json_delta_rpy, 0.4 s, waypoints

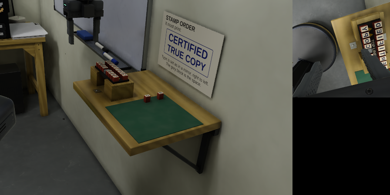R 413 -213 1002, -1 0 -100, 60 -80 0, 70. Base. Camera -500 -464 1304, 88 3 -47, 9 -99 9

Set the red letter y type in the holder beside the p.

{"done": true}
